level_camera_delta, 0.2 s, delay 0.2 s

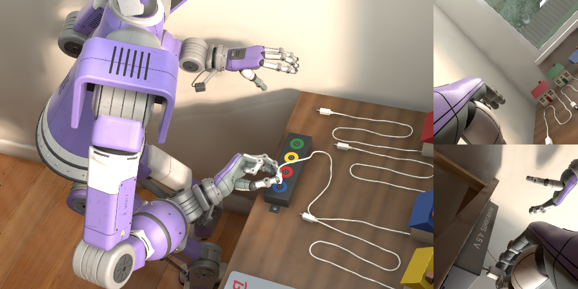R -43 1185 892, 98 -1 -21, 20 -17 97, 6, tips 14 35 124, 24 56 126, 7 56 125, -10 42 56. L -16 1143 1165, 70 71 -1, -69 69 24, 96, tips 15 12 123, 21 -106 124, 4 -106 125, -13 -107 122. Base. Camera 1260, -11 76 64, 99 15 0

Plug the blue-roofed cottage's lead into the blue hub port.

R500517499500500500494t503522491i497488496m499490495r500500500 L500500500i500500500m500500500 B500500500
